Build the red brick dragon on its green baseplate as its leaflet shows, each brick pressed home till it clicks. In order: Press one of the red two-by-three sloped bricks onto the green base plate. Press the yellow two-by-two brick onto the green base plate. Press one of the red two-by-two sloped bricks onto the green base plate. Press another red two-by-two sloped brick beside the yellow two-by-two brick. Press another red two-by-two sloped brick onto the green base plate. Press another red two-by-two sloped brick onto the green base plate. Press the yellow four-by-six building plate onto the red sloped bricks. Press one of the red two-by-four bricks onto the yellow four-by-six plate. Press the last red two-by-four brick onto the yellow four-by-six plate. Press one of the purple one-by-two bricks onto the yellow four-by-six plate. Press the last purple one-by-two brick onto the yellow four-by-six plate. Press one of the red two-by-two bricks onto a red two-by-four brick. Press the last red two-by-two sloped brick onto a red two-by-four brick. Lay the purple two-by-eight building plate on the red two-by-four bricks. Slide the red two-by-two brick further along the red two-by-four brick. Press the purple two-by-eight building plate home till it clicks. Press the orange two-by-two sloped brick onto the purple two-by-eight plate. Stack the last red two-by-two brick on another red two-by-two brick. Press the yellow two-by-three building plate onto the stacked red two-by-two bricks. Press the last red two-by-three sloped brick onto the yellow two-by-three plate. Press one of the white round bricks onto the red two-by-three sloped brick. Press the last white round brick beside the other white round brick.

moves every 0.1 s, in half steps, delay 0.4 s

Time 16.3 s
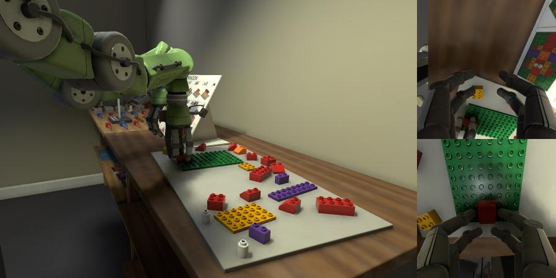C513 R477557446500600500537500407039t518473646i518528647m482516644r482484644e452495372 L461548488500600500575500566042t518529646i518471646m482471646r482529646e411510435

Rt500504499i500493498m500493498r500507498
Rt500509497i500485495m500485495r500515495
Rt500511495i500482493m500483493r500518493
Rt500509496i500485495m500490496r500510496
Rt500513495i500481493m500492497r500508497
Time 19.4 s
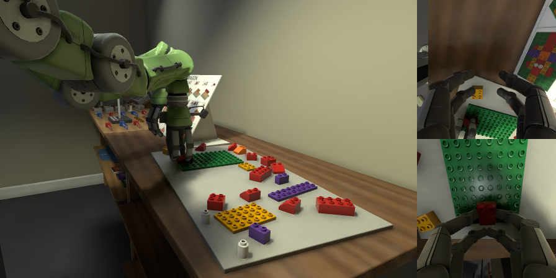C513 R477558446500600501537500407025t518481645i518522645m482505642r482495642e452495372 L461548488500600500575500566042t518529646i518471646m482471646r482529646e411510436

Rt500499500i500501500m500501500r500499500
Rt500498500i500501500m500502500r500498500
R499492498t500494500i500505500m500508501r500492501 L500498494499500498500
R502476495t500493500i500508500m500516503r500484503 L508494474496500495500
R509460488500504500500t500497500i500504500m500513503r500486503 L519490451493500492500
R529454462503516501500t500497501i500504501m500514503r500486503 L527492431490500491500
R552456435503528503500t500499501i500501501r500491502 L529498424488500489500
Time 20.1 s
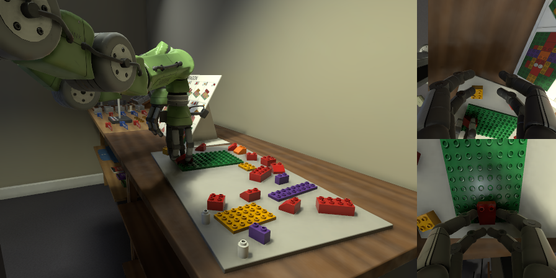C513 R477558445500600500537500407031t518477646i518525646m482508642r482492642e452495372 L461548488500600500575500566042t518529646i518471646m482471646r482529646e411510435

R570468416502538506500i500499500m500506501 L524506435488500491500
R578476409502542506500i500498500 L518514454492500494500
R582486406499542504500m500502500 L509514478
R582490406499542504500r500499500 L502508493
R580494408500544506500 L497502499499500498500
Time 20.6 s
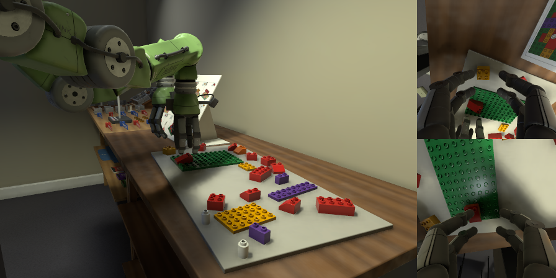C513 R485548437498600502524503403044t518471647i518531647m482527646r482473646e453493367 L467547474507599492575500566042t518529646i518471646m482471646r482529646e409511432

R580496407500544506500
R582498406500542506500
R582500406498542505500e526492478
R582504406498544505500e531490481 L500500500
R580506408498542505500
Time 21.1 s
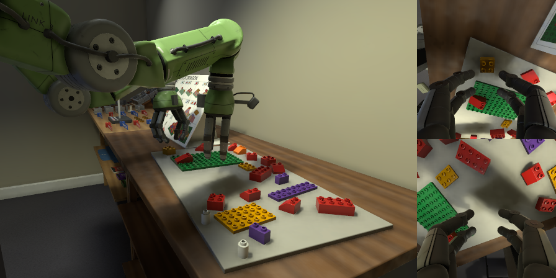C513 R504545415495600505489504401042t518471647i518529647m482529646r482472647e457494355 L469550470509599490575500566042t518529646i518471646m482471646r482529646e407514430

R570510416498538507500
R560512428499532504500
R545516446499524503500
R530516464498516501500
R515512482
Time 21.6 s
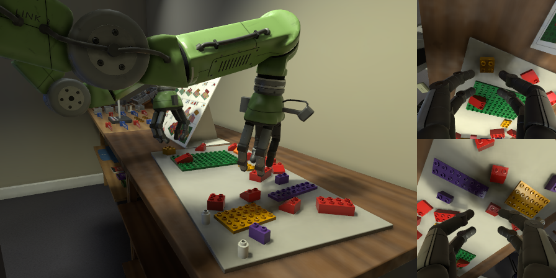C513 R527546389491599508450502414042t518471647i518529647m482529646r482471647e464492348 L469550470509599490575500566042t518529646i518471646m482471646r482529646e407514430

R502508495
R498502501
R498500501500500500500
hold
hold
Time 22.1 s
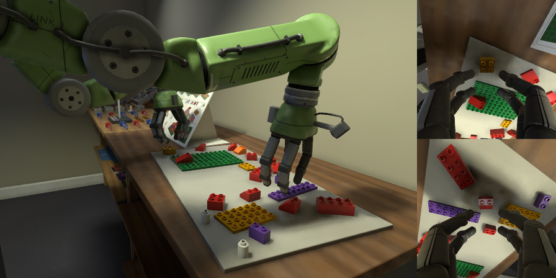C513 R536549379489599509436500423042t518471647i518529647m482529646r482471647e470493346 L469550470509599490575500566042t518529646i518471646m482471646r482529646e407514430

R497500499
hold
hold
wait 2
L498514501
L498528501e495510498
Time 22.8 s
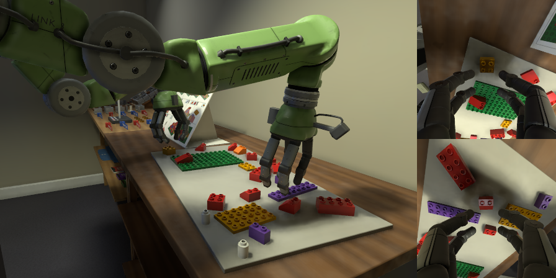C513 R536550379489599509436500423042t518471647i518529647m482529646r482471647e470493346 L469550470509599490575500566042t518529646i518471646m482471646r482529646e407514430

L498534501e494508494
L497532499t500498500i500502500m500502500r500498500
L497524499t500496500i500504500m500504500r500496500
L500516500
Lt500496500i500504500m500504500r500496500
L497502499t500496500i500504500m500504500r500496500
